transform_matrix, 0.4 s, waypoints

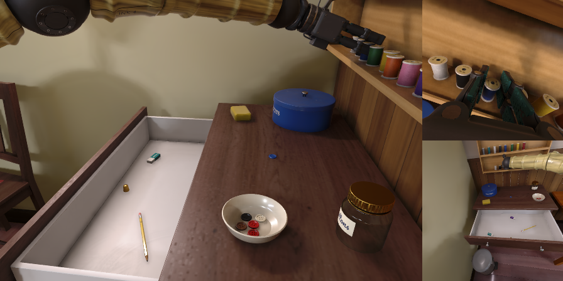R 1182 -549 1151, 73 -59 -33, -63 -78 0, 28. Camera 437 -906 1260, 54 71 -45, 80 -61 0
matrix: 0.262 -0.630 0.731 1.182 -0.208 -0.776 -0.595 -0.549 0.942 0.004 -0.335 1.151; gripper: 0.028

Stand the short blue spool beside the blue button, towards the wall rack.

matrix: 0.262 -0.630 0.731 1.177 -0.209 -0.776 -0.595 -0.544 0.942 0.004 -0.335 1.160; gripper: 0.022
